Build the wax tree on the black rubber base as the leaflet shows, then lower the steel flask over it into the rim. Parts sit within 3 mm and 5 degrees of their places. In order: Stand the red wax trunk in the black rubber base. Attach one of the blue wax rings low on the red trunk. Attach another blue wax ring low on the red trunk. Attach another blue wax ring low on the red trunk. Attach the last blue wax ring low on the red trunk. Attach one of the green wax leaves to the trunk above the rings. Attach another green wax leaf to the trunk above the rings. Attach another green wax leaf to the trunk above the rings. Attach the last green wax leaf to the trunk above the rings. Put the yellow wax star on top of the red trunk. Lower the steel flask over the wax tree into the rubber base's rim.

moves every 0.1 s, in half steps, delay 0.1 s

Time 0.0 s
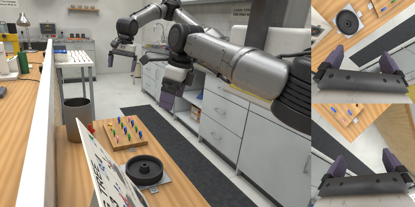C522 R464557495486598488401487511094e519489562 L515559402486599509537496593094e563526328

hold
R495500504500500503500 L505498491500498500500
R489498512499498508460 L515492478500492500500
R476496521500496516460 L531484455500484500500
R463492534499496524460 L548478431500478500500
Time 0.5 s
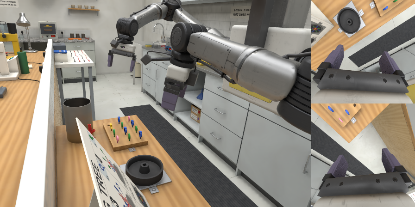C522 R460557498478597488403479509077e520490564 L519557395485599508529496596094e567526325

R451490547498494532460 L561472413500472500500
R441488557498490540461 L568468402500466500500
R436488561501488546500 L570466398500464500500
R433486564503484552500 L570466396499464498500
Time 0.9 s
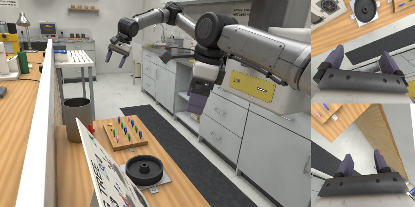C522 R450554509456588485411456504046e526498574 L532551377483598505509496600094e588524312

R436488561504482553500 L573466396499466498500e624488460
R442488556504482550500 L571466397500466497500
R454490545504484543500 L565470408502468499500
R463492534503486536500 L553474422500474500500
